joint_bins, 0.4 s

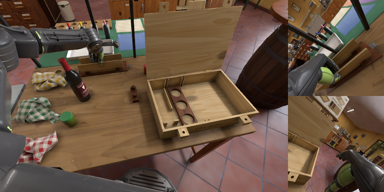R joints -29 63 57 124 76 -62 5, 405 -443 226, 41 4 -91, 90 11 41, 96, tips 15 -12 123, 21 106 124, 4 106 125, -13 107 122, -28 104 102. L joints 102 40 -123 72 66 -56 64, 639 365 73, -6 17 -98, -93 -37 -1, 0, tips 16 -38 124, 21 -53 126, 4 -54 125, -13 -53 123, -28 -50 110. Torso joints 367. Base. Head 10 52. Camera 96 12 528, 60 11 -79, 17 -98 0

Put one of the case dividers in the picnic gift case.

128 128 128 128 128 128 128 255 128 128 128 128 128 128 128 128 128 128 128 128 128 128 128 134 130 131 130 132 122 123 0 128 128 128 128 128 128 128 128 128 128 128 128 128 128 128 128 128 128 128 128 128
